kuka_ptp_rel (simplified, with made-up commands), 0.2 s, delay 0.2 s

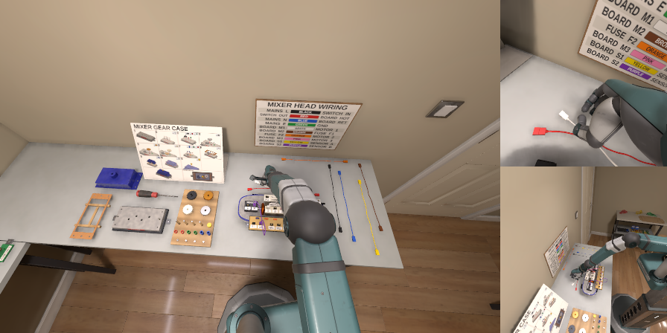R joints -86 76 68 1 28, 77 694 55, -28 4 -96, 44 89 -9, 2, tips 17 34 106, 18 59 108, 6 44 75. Torso joints 813. Base. Head 82 58. Camera -50 241 931, 7 52 -85, 99 -14 0

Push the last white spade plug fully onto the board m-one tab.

PTP_REL {A1 -0.28, A2 2.32, A3 -2.33, A4 0.03, A5 0.22}
GRIP(1.9)
